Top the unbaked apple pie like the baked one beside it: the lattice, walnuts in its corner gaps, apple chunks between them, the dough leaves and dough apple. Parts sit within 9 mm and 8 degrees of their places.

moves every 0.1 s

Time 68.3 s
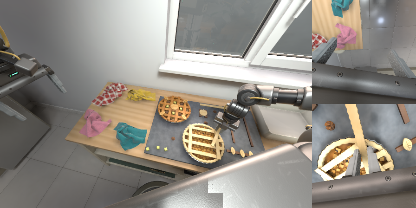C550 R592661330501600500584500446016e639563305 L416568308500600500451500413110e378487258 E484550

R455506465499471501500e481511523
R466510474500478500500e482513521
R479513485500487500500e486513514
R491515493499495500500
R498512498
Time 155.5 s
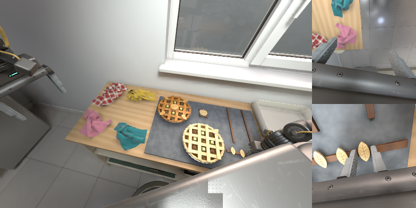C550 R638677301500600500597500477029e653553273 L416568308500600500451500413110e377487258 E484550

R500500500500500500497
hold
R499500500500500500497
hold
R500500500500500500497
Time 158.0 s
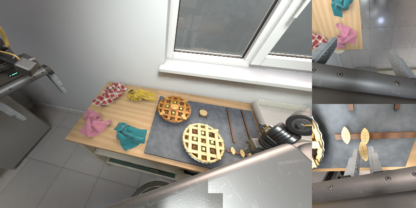C550 R621661300500600501600500501019e654550268 L416568308500600500451500413110e377487259 E484550

R442500496499475500500
R442500497500475500500
R444501496500476500500
R451503496500479500500
R461506497500483501500
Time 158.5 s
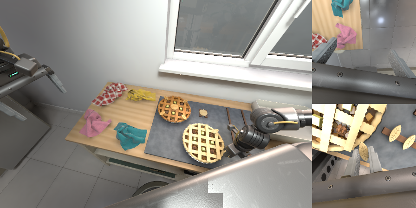C550 R593662298501600501590499543019e646561293 L416568308500600500451500413110e377487258 E484550

R474509498500489501500
R487511499499495500500
R495510499500498500500
R500508499e497500504
R501505500500500500500e499499502
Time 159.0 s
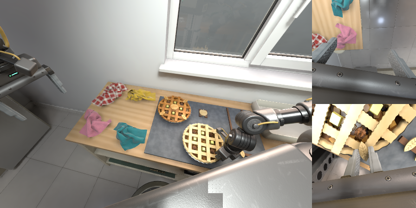C550 R585667297500600500585500553019e640567302 L416568308500600500451500413110e377487258 E484550

R500502501500500500510
R499501500
hold
R500500500
hold
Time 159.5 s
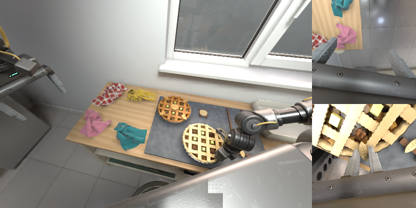C550 R585668298500600500585500553019e640567303 L416568308500600500451500413110e377487258 E484550

hold
hold
hold
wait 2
R501496500500500500503
R502492500500501500500
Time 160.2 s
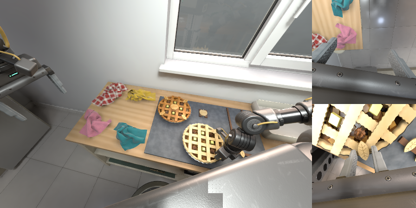C550 R586667298500600500585500553032e640567302 L416568308500600500451500413110e377487258 E484550

R507488501500505500500
R516486502500509500500
R531489504500517500500
R544494505500524500500
R552498506500529500500
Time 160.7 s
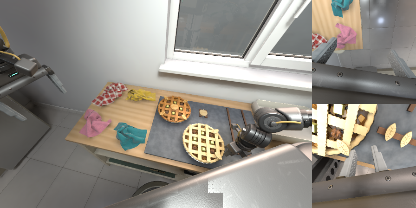C550 R600662299500600500596500526032e648558288 L416568308500600500451500413110e377487258 E484550

R555499507500530500500
R552501508500529500500
R544503507500525500500
R534506506500519500500 L499500500
R524508504500513500500e503499491
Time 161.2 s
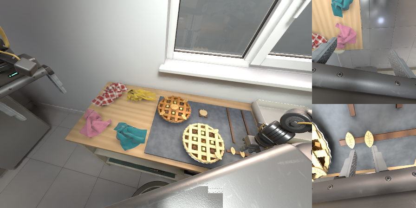C550 R623663303500600500598500482032e654550272 L416568308500600500451500413110e377487258 E484550

R514508501500508500500 L500500500
R506507500
R501504500500501499500
R500501500
hold
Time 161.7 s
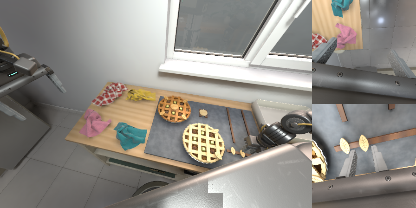C550 R626665303500600500597500477032e654551271 L416568308500600500451500413110e377487258 E484550

L500500500
R500501500
R500506500
R500513500
R500519500
R500521501
